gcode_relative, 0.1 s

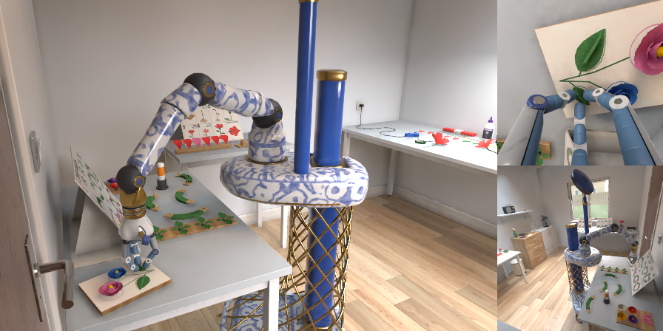R 399 460 27, 0 0 -100, 99 12 0, 14, tips 0 -16 146, 13 7 146, -13 7 146. Base. Camera 30 1330 595, 7 -95 -30, -100 -7 0

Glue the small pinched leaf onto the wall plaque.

G91 G1 X0.0 Y0.0 Z0.0 A0.0 B0.0 C0.0 S25.0
M100 (thumb) 0.0 -3.0 0.0
M100 (index) 4.0 2.0 -0.1
M100 (middle) -4.0 2.0 -0.1
